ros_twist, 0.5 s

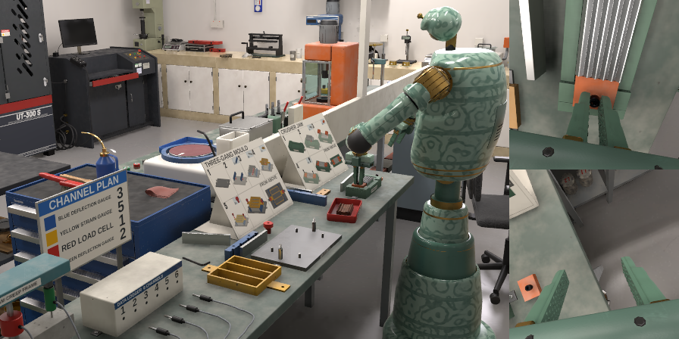R 326 -335 944, 42 -9 -90, -22 -98 0, 66. L 351 68 863, 0 1 -100, -100 6 0, 12. Base. Camera -482 2400 1669, 47 -83 -29, -87 -49 -1

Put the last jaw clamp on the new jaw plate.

right_twist: {linear: {x: 0.000, y: 0.000, z: 0.000}, angular: {x: 0.00, y: 0.00, z: 0.00}}
right_gripper: {position: 0.066}
left_twist: {linear: {x: -0.001, y: 0.004, z: 0.017}, angular: {x: -0.01, y: -0.01, z: 0.01}}
left_gripper: {position: 0.027}
cmd_vel: {linear: {x: 0.000, y: 0.000}, angular: {z: 0.000}}
